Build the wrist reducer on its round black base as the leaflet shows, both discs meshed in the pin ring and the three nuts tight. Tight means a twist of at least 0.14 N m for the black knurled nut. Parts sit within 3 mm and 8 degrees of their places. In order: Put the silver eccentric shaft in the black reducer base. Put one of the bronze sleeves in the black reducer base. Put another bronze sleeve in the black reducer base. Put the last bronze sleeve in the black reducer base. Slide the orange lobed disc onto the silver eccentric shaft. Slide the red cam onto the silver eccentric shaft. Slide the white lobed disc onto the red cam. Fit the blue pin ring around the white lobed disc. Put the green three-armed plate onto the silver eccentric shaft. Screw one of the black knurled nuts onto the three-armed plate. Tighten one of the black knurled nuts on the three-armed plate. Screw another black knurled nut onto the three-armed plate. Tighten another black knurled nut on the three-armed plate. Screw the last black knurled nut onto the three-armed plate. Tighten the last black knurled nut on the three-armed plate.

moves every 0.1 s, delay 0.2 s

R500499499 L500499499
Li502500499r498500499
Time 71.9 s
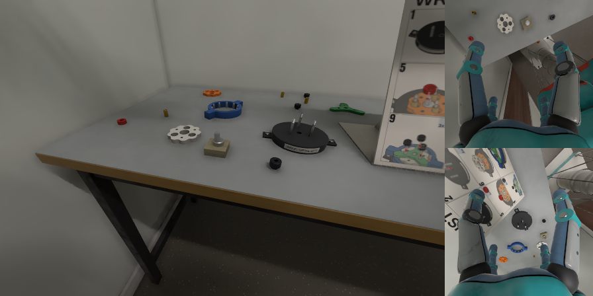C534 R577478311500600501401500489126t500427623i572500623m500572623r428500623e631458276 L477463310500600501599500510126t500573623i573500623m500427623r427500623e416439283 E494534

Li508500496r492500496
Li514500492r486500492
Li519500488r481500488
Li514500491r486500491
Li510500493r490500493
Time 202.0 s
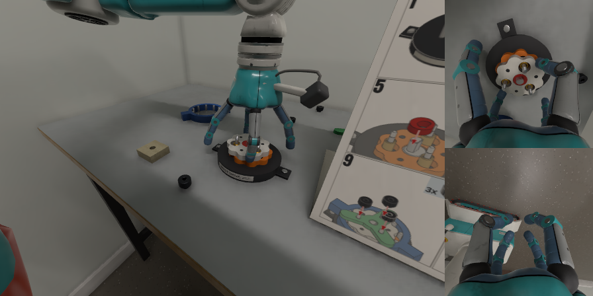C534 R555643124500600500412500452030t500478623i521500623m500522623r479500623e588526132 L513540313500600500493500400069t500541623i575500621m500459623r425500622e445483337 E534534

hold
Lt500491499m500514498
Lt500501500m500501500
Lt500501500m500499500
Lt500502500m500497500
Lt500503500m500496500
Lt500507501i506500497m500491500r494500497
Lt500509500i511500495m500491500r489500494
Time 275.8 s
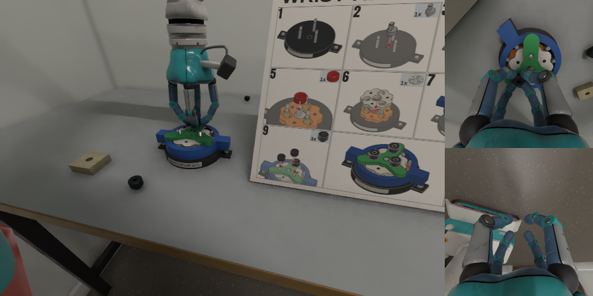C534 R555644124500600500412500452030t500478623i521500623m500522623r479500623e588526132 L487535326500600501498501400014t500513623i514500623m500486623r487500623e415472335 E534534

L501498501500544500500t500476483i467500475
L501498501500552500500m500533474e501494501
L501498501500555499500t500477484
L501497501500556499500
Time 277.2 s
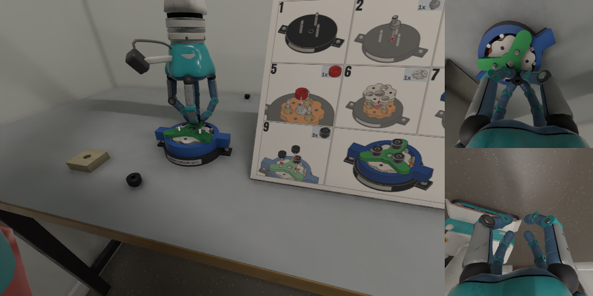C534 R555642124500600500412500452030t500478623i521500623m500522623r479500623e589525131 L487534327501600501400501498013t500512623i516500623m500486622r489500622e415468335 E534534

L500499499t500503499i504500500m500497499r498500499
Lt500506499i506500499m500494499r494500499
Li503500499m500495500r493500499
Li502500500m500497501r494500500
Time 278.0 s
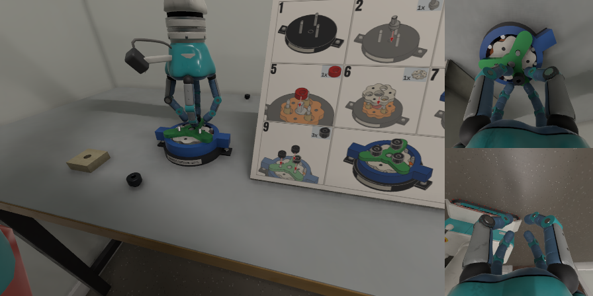C534 R555642124500600500412500452030t500478623i521500623m500522623r479500623e589525132 L487533326501600501400501499029t500521623i522500623m500479623r478500623e415468335 E534534

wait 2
L500492500
L499484501
L497478508500497500500
L493477518500492500500
L486484533500486500500
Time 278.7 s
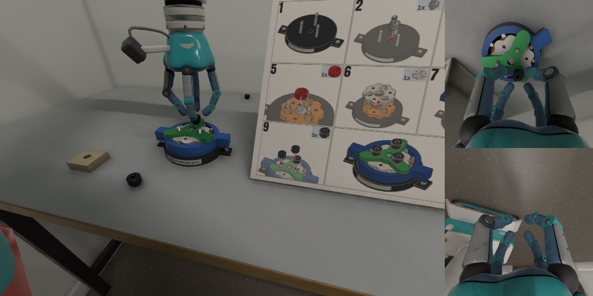C534 R555642124500600500412500452030t500478623i521500623m500522623r479500623e589525132 L487529327501600501400501499029t500521623i521500623m500479623r478500623e415467335 E534534

L482493545499482500500
L481498548499480500500
L481499547500480501500
L484499540500483501500
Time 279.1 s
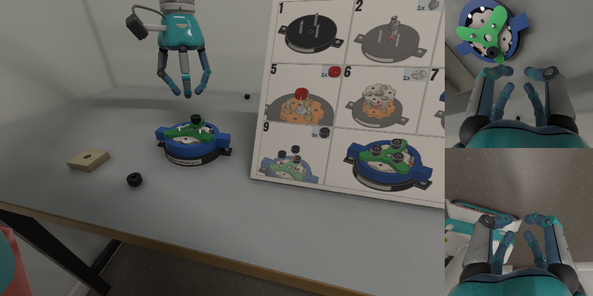C534 R555642124500600500412500452030t500478623i521500623m500522623r479500623e589525132 L481524343501600500403501476029t500521623i521500623m500479623r478500623e409463332 E534534

L487499533501486500500
L491499523501490500500
L494499514500494500500
L497499506
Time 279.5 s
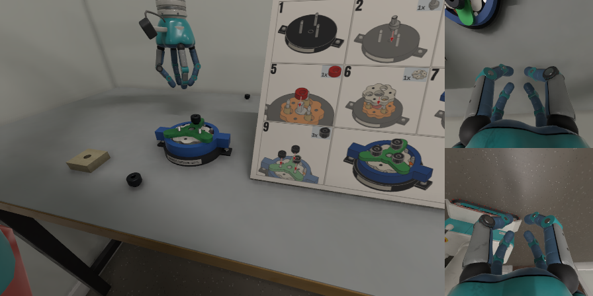C534 R555642124500600500412500452030t500478623i521500623m500522623r479500623e589525131 L474524360500600500412500453029t500521623i521500623m500479623r478500623e407463331 E534534

hold
hold
B500500499
B502500491
B505500476
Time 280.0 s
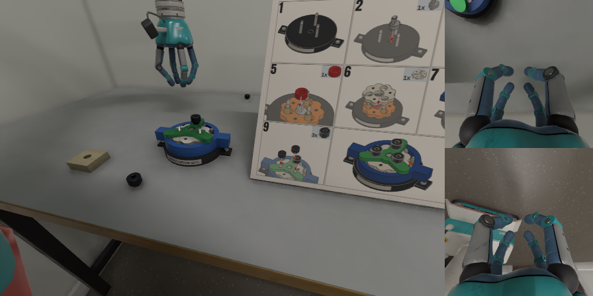C534 R555642124500600500412500452030t500478623i521500623m500522623r479500623e589525132 L473524362500600500413500450029t500521623i521500623m500479623r478500623e407463332 E534534

B508500459
R499499500 L502499501 B511499445
B513499436
L501499500 B514498432
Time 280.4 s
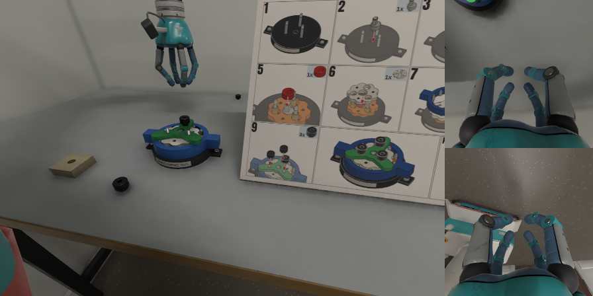C534 R555642124500600500412500452030t500478623i521500623m500522623r479500623e589525132 L473524362500600500413500450029t500521623i521500623m500479623r478500623e407463332 E534534

R500499499 B514497433
L501499500 B513496441
L500499500 B511495454
B508493471
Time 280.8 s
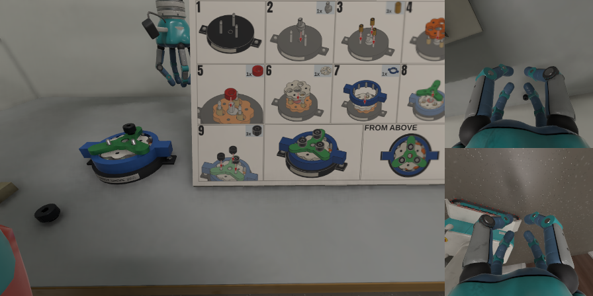C534 R554642124500600500412500452030t500478623i521500623m500522623r479500623e589525131 L473524362500600500413500450029t500521623i521500623m500479623r478500623e407464332 E534534

R501499501 L498499499 B504492488
L497499499
hold
hold
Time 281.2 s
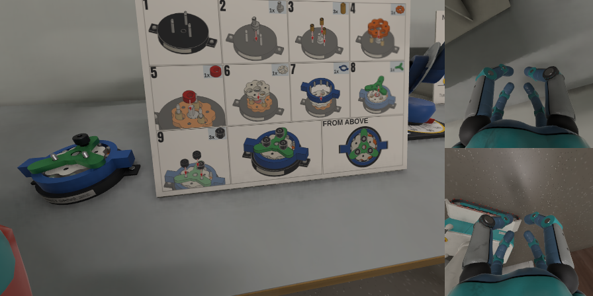C534 R554642124500600500412500452030t500478623i521500623m500522623r479500623e588525131 L473524362500600499413500450029t500521623i521500623m500479623r478500623e407463331 E534534

hold
hold
hold
L493499498500495500500t500506501i506500500m500494500r495500500 B500500500
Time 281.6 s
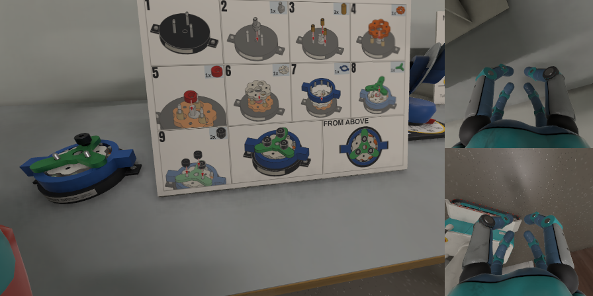C534 R554642124500600500412500452030t500478623i521500623m500522623r479500623e589525131 L473524362500600500413500450029t500521623i521500623m500479623r478500623e407463331 E534534

L484499497500489500500r494500500
L474498495500481500500t500505500
L467498494500475500500
L461499494500469500500
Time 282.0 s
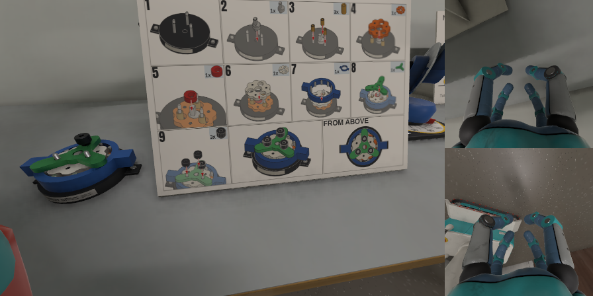C534 R554642124500600500412500452030t500478623i521500623m500522623r479500623e589525131 L469524362500600500418500443036t500525623i525500623m500475623r475500623e404463330 E534534

L458499496500464500500
L460498499500461500500
L464498502500461501500
L471498507500461501500
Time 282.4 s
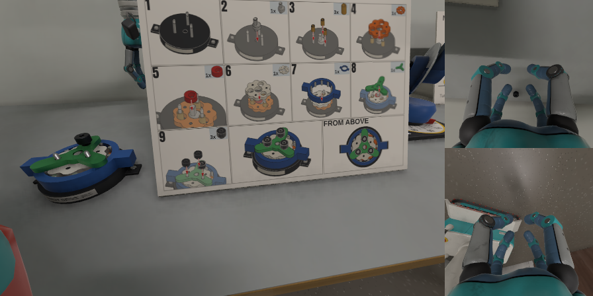C534 R555642124500600500412500452030t500478623i521500623m500522623r479500623e589525132 L453524359501600500452500412041t500527623i527500623m500473623r473500623e392458322 E534534

L478499513500461500500
L489499521500461500500
L500499529500461501500
L512499539500461501500e525512523
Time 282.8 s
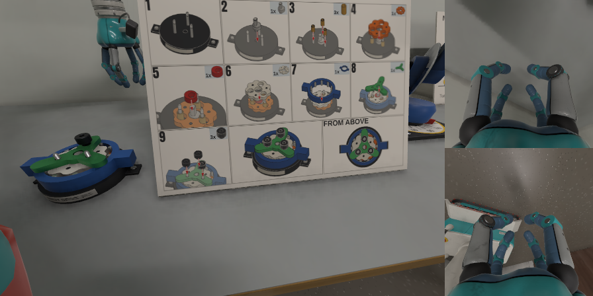C534 R555642124500600500412500452030t500478623i521500623m500522623r479500623e589525132 L440524363500600500510500401041t500527623i527500623m500473623r473500623e386455316 E534534

L521501545501462500500
L525508545501464500500
L522518538500469501500
L515527526501480501500
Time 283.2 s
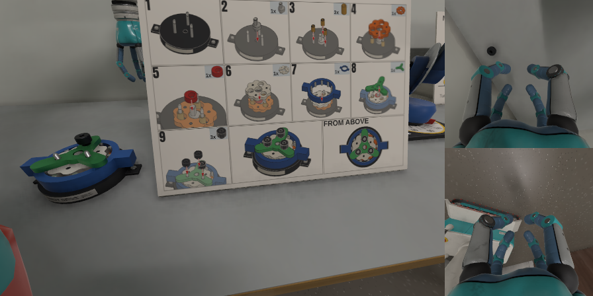C534 R554642124500600500412500452030t500478623i521500623m500522623r479500623e589525131 L444524379500600500564500424041t500527623i527500623m500473623r473500623e396460325 E534534

L507532514501490500500
L502528505501496500500
L500518501501499500500
L500508500
